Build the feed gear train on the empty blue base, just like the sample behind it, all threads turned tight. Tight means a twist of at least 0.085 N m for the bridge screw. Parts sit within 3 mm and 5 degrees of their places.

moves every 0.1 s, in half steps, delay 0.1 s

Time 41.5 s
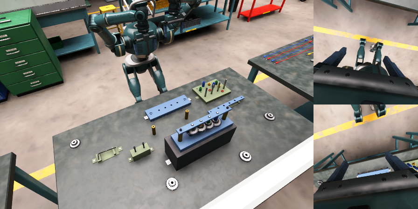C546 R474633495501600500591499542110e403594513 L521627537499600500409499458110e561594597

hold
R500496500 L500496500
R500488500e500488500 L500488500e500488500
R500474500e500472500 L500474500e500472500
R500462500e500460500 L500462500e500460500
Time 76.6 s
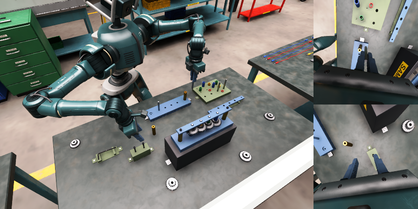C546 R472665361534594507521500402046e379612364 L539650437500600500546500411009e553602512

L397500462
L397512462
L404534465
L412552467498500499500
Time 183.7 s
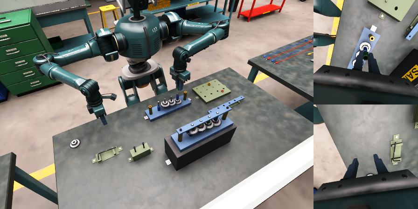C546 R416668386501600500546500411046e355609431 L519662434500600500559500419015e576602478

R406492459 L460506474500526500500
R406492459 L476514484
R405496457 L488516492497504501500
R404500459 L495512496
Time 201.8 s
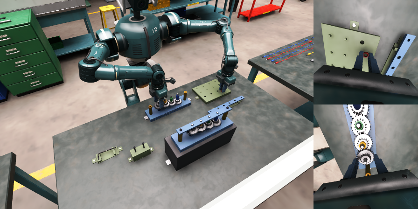C546 R492671419500600500552500415046e421598401 L592684454500600500546500411015e597613527

R468448416500496500474 L410452467e496480459
R462458404500496500500 L400458464500500500500e493478443
R459472399500496500500 L398466465e489480436
R458484396500496500500 L398474465
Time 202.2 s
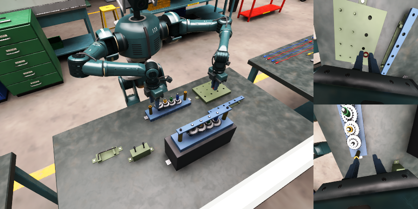C546 R486662404500600500554500416036e413595402 L576675448500600500545500411015e597610519

R458492396499496502500 L398478465
R458496394500496500500 L398478463
R458498394500494500500 L397476462
R458496394498494499500 L397476462498500499500
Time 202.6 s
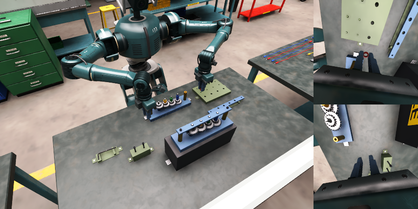C546 R476659379500600501557501418020e405598402 L551670440500600500546500411015e591607500

R460496397497494501500 L398478463e458480421
R460500397 L398478465
R463504406498496499500 L396476464
R471506428498496499500 L397476462
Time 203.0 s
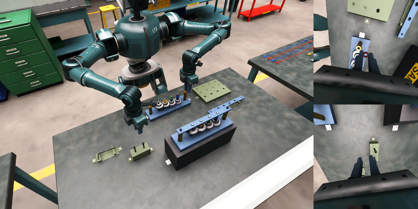C546 R468659360500600500559500419020e407600401 L532665433500600500546500411015e584604487

R482506457 L397480462
R495502482 L397488462
L398498465
L402508466
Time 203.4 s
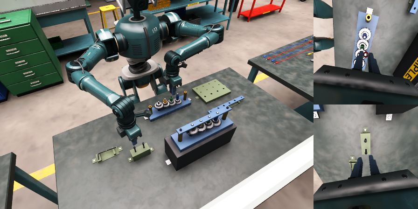C546 R464660350500600500561500420020e410602401 L509661425500600500546500411015e569602471

R500500500 L421516472
L451522482
L477522493
L492516498
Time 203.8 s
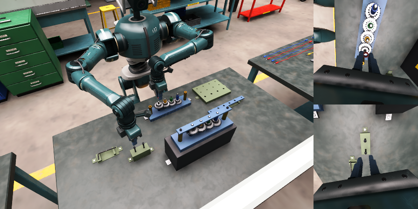C546 R464660349500600500561500420020e410602401 L492665419500600501546500411015e554604461

L499508497
hold
hold
hold
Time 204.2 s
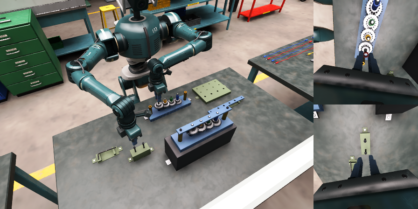C546 R464660349500600500561500420020e410602401 L492666419500600500545500411015e554605461

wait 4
R500502500
hold
hold
hold
L499508502
L499514502
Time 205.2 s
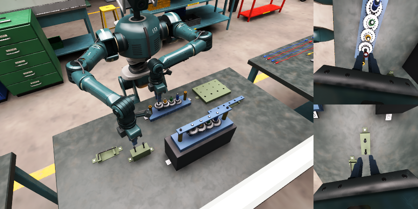C546 R464660349500600500561500420020e410602401 L492667419500600500546500411015e554605461

L499514502
L500510500
L500510500
L500512500e500498500
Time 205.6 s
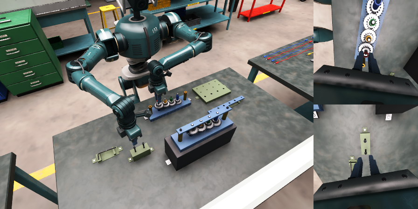C546 R464660349500600500561500420020e410602401 L492669419500600500546500411015e554606460

L500518500
L500520500
L500518500
L500512500
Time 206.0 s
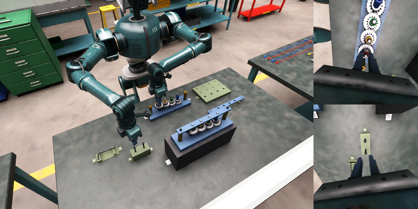C546 R464660349500600500561500420020e410602401 L492673419500600500546500411015e554607460

L500508500
hold
hold
L500502500500500500510
hold
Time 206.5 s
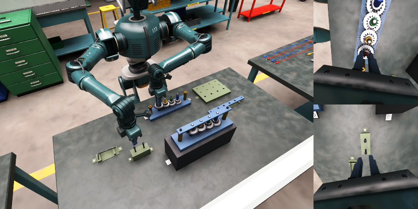C546 R464660349500600500561500420020e410602401 L492674419500600500546500411015e554608460

hold
hold
L502496501
L508476501
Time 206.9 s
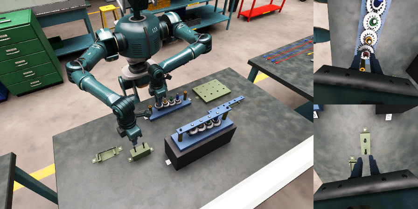C546 R464660349500600500561500420020e410602401 L492674419500600500546500411025e554608460

L518456502500500500510
L551452504
L584462506
L603480506
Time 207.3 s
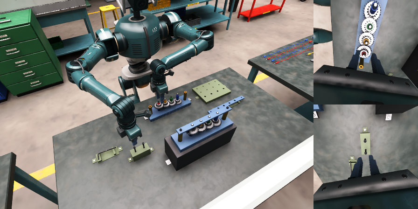C546 R464660349500600500561499420020e410602401 L497667420500600500545500411035e558604463

L608494505
R500500500 L607508507
L605518507
L604522508
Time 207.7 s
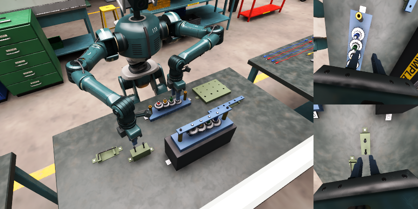C546 R464660349500600500561500420020e410602401 L519665421500600500545500411035e573604474

L603522506
L603522506
L603524506
L605522507
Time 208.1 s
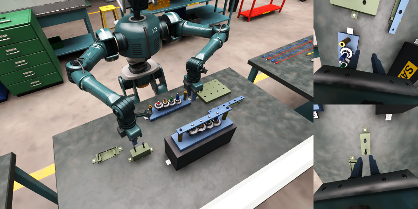C546 R464660349500600500561500420020e410602401 L541669422500600499545500411035e583607485

L605522507
L605522507
L605524507502500501500e517506533
L603526506
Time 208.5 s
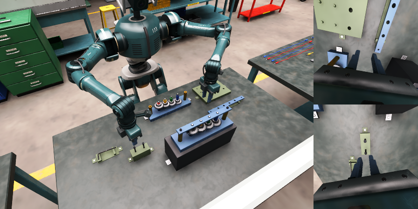C546 R464660349500600500561500420020e410602401 L567675424500600499546500411035e589610496

L599528505
L595530505
L584530506
L558528504
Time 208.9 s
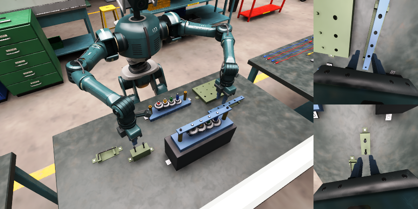C546 R464660349500600500561500420020e410602401 L588681425500600500546500411035e591613499

L529526501
L511520499
L503512499
L500506500
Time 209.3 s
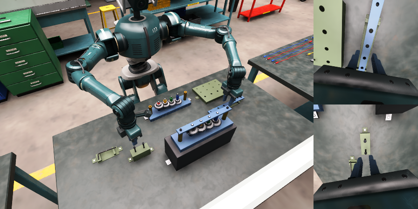C546 R464660349500600500561500420020e410602401 L594686426500600500546500411035e591615499

hold
hold
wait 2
L500506500500498500500
L500514500500496500500
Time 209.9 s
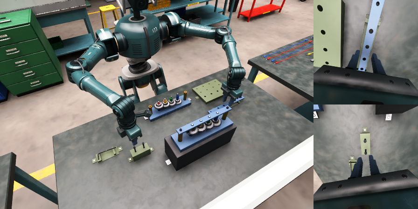C546 R464660349500600500561500420020e410602401 L594686426500600500546500411035e591616499

L500522500
L500524500
L500518500
L500508500
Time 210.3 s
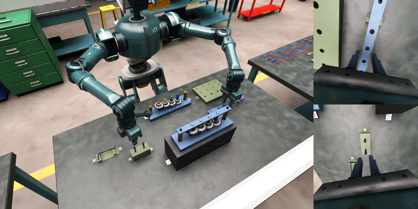C546 R464660349500600500561500420020e410602401 L594691426500600500547500412035e591618499

L502502501
L502500501500500500464
L500500500
L500500500
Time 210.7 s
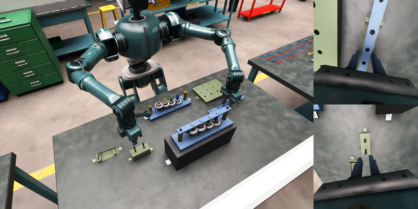C546 R464660349500600500561500420020e410602401 L594691426500600500547500412027e591618499

hold
hold
hold
R500522500 L494476500
R500544500 L483452501
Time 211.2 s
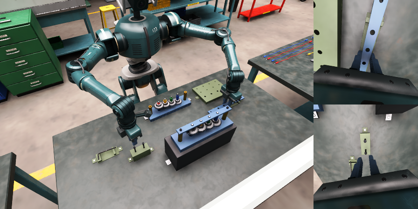C546 R464660349500600500561499420020e410602401 L594691426500600500547500412023e591617499

R500548500 L453440497
R500534500 L420444500
R500520500 L401450500
R499512502 L399458501e494472487
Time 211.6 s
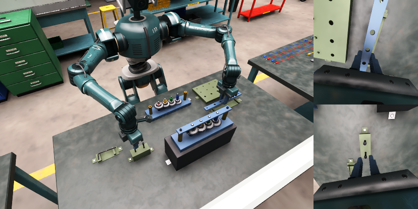C546 R464669349500600500560500420020e410606400 L582680426500600500547500412023e591612499

L397464500
L397466500
L397468500498502499500
L399468501
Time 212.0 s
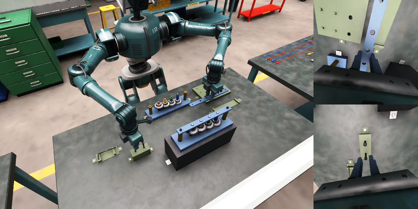C546 R464670350500600500560500420020e410606400 L560673426500600500547500412023e588608494

L399468501
L397468500
L397470500
L395470500e460478449
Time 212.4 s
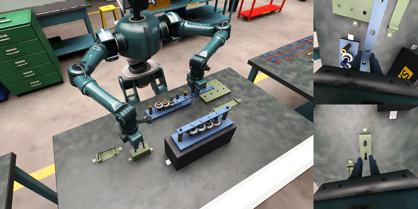C546 R464670350500600500560500420020e410606400 L541667426501600499546499411023e584606487

L392476501e454480447
L394484502e448488446
L401498500e449492450
L416508500
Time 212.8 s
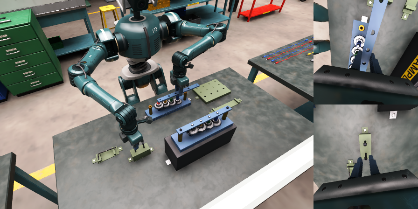C546 R464670350500600500560500420020e410606400 L518663427500600500546500411023e574602476

L448518500
L477524501
R500500500 L496520501
L500510500
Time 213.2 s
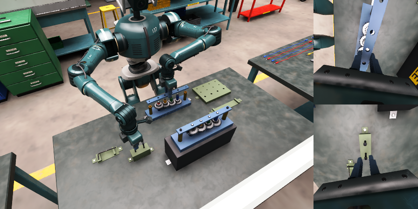C546 R464670350500600500560500420020e410606400 L506667426500600500546500411023e567604469

L500502500
hold
hold
R500500500
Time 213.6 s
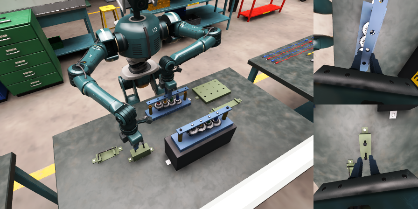C546 R464670349500600500560500420020e410606400 L506668427500600500546500411023e567604469

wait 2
R498512499 L502504501
R494520498 L502510501
R494518498 L502512501
R498508499500500500480 L500508500
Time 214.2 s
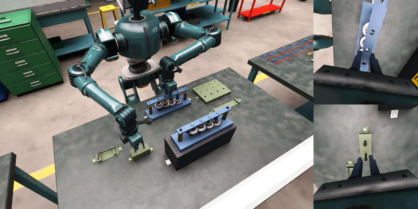C546 R464672349500600500561500420020e410607400 L506669427500600500546500411023e567605469

R500504500 L500508500
L499510502
L499510502
L500510500
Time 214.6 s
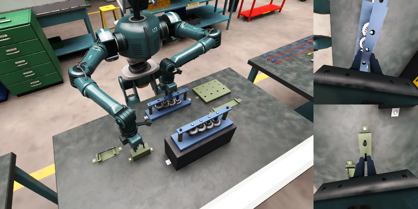C546 R463673349500600500560500420009e410608400 L506672427500600500546500411023e567606469

L500508500
L500504500
L500500500
hold
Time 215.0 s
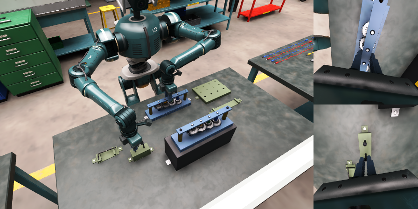C546 R463673349500600500560500420009e410608400 L506674427500600500546500411023e567607469

hold
L500502500500500500512
hold
hold
hold
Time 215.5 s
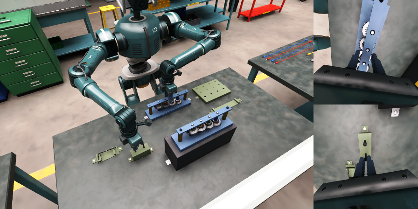C546 R463673349500600500561500420009e410608400 L506674427500600500546500411035e567607469

R500488500 L502488501
R500462500 L508466501
R500430500e499460504 L530454499
R502404501e503452505 L563462501
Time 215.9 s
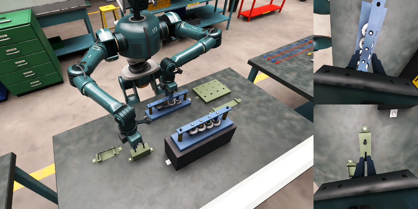C546 R463668349500600500561500420009e409606400 L507669427500600500546500411035e568606469

R512400514 L590474502
R529410534502502501500 L601484501
R543430556 L602492501
R555454572500504500500 L602498501
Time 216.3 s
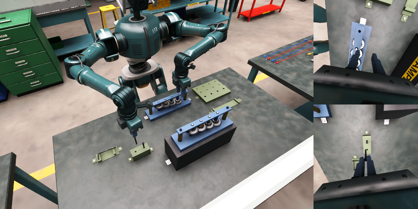C546 R468647356500600500560500420009e410595402 L529664427500600500546500411035e580603482

R562470583500504500500 L603500500
R565478586500504500500 L603500500
R567482587502506501500 L602502501
R565482586502506501500e534476505 L602502501
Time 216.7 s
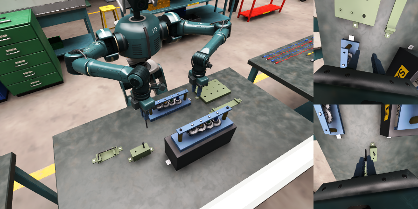C546 R482642373500600500557500418009e414591403 L551664427500600499546500411035e587605493

R565484586500504500500e535474507 L602502501
R565484586500504500500 L601502501502500501500
R565484586501504498500 L601506501
R565484586501506498500 L601510499
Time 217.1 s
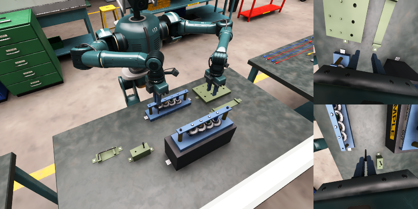C546 R494638389499600500555500416009e420587404 L570665427499600500546500411035e590606499

R564482588 L589512499
R565482586500504500500 L565512500e503498509
R565482586500504500500 L540510500e501498503
R565484586502506501500
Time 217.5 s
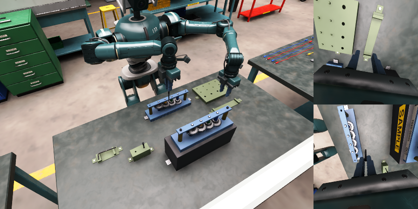C546 R509634410500600500551500414009e435582408 L587667427499600500546500411035e592607502

R565484586 L503502499
R565486586501504498500e568480537
R565490586499506497500 L500500500
R565498586500506500500
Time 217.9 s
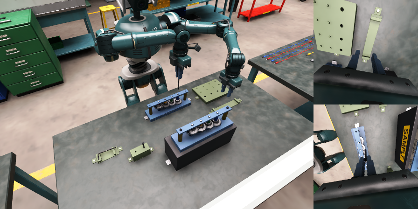C546 R523631428500600500548500412009e450578415 L588668427500600500546500411035e592608502

R556518575500504500500
R540548553
R522558530
R508548513
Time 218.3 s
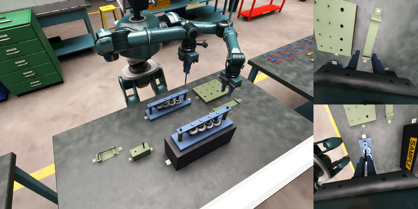C546 R532639440500600500546500411009e461581420 L588668427500600500546500411035e592607502

R501532503
R500518500
R501508498
hold
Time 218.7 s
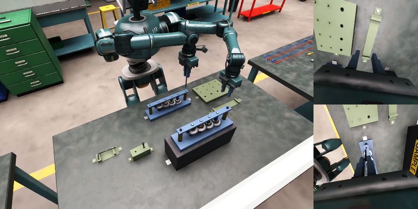C546 R532644441500600500546500411009e461583420 L588668427500600500546500411035e592607502

hold
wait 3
R501510498
R501522498
R501526498
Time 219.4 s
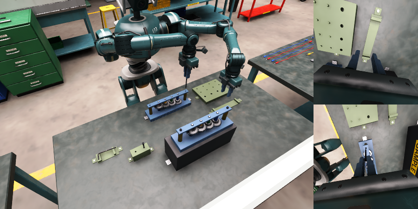C546 R532646440500600500546500411009e462584419 L588668427500600500546500411035e592607502

R500524500
R499520502
R500518500
R500516500
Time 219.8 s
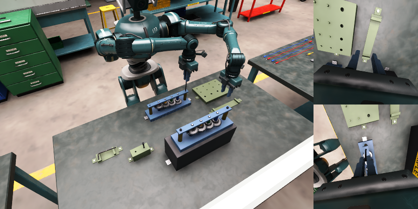C546 R532650440500600500546500411009e462587419 L588668427500600500546500411035e592607502

R500520500
R500528500
R500540500
R500550500
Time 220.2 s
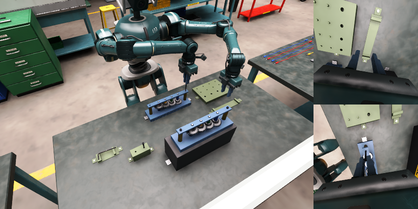C546 R532657440500600500546500411009e463589418 L588668427500600500546500411035e592607502

R500556500
R499550502e507520498
R498540499e504512499
R500528500
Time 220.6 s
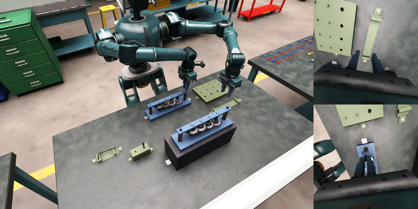C546 R532666440500600500546500411009e464593418 L588668427500600500546500411035e592607502

R500518500
R500508500
hold
hold
R501502503502500501512
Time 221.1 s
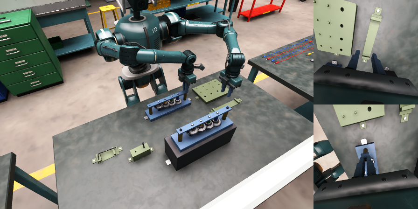C546 R532669440500600500546500411008e465595418 L588668427500600500546500411035e592607502

hold
hold
hold
R496486494
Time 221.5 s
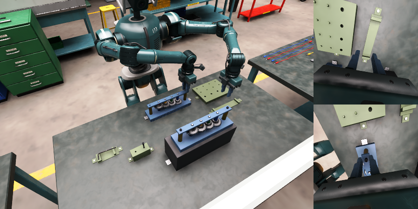C546 R533670440500600500546501411020e465595418 L588668427500600500546500411035e592607502

R492464487
R479454468
R458462440500496500500
R444478419500494500500
